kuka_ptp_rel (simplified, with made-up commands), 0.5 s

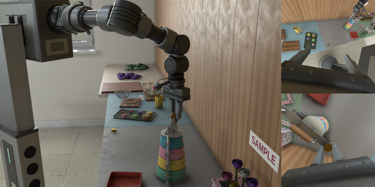R joints 72 102 -100 90 -63 3 89, 216 -717 236, 0 0 -100, 18 98 0, 25. L joints 131 22 -101 144 -35 -3 -33, 322 -6 532, 11 -61 -78, -96 -27 8, 110. Torso joints 928. Base. Camera -707 -1345 659, 72 64 -28, 66 -75 -2

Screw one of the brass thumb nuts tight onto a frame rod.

R: PTP_REL {A1 0.33, A2 1.17, A3 1.91, A4 2.26, A5 -1.86, A6 -1.36, A7 0.93}
R: GRIP(37.6)
L: PTP_REL {A1 0.03, A2 0.75, A3 -0.03, A4 0.65, A5 0.03, A6 -0.13, A7 -0.14}
